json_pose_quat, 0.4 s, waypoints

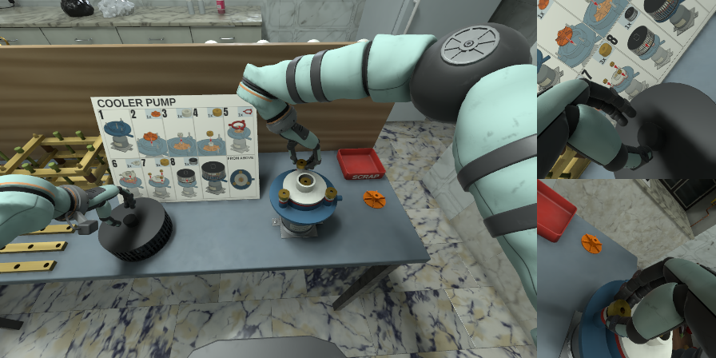R 522 -99 179, 0 0 -100, -35 -94 0, 16, tips 14 26 104, 20 53 105, 5 55 105. L 440 331 102, 0 0 -100, -99 17 0, 36, tips 13 -15 104, 20 -63 105, 5 -63 105. Base. Head -2 41. Camera 151 -1 551, 65 -3 -76, -4 -100 1
{"right": {"position": [0.522, -0.099, 0.179], "rotation": [0.002, -0.984, 0.177, -0.001], "gripper": 0.016, "thumb": [0.014, 0.026, 0.104], "index": [0.020, 0.053, 0.105], "middle": [0.005, 0.055, 0.105]}, "left": {"position": [0.440, 0.331, 0.102], "rotation": [0.001, 0.644, -0.765, -0.001], "gripper": 0.036, "thumb": [0.013, -0.015, 0.104], "index": [0.020, -0.063, 0.105], "middle": [0.005, -0.063, 0.105]}, "base": [0.000, 0.000, 0.000], "head": [-0.041, 0.717]}

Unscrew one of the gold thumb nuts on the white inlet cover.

{"right": {"position": [0.521, -0.100, 0.180], "rotation": [0.002, -0.964, -0.266, 0.001], "gripper": 0.001, "thumb": [0.012, 0.048, 0.095], "index": [0.018, 0.043, 0.101], "middle": [0.005, 0.043, 0.100]}, "left": {"rotation": [0.000, 0.644, -0.765, -0.001], "index": [0.020, -0.064, 0.105]}}
